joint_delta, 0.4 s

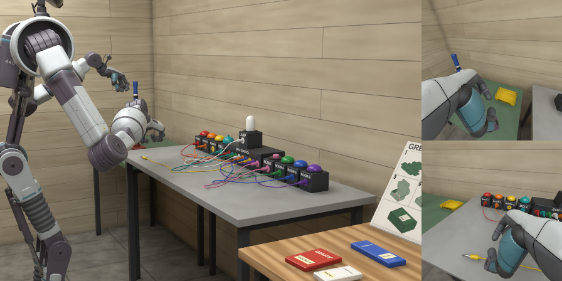R joints 33 31 -47 122 20 -67 66, 551 46 93, -2 47 -88, 100 4 0, 10, tips 24 37 133, 26 80 135, 8 54 93. L joints 11 51 26 117 48 -80 55, 595 554 301, 30 -36 -88, -76 -64 0, 10, tips 24 -37 133, 26 -80 135, 9 -54 93. Torso joints 539. Base. Camera -360 -2345 553, 45 87 -17, 89 -46 -1

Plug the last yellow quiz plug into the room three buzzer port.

R493453458442464524506501t500500500i500500500m500500500 L500500500501500499501499t500501500i500499500m499499500 B500500500
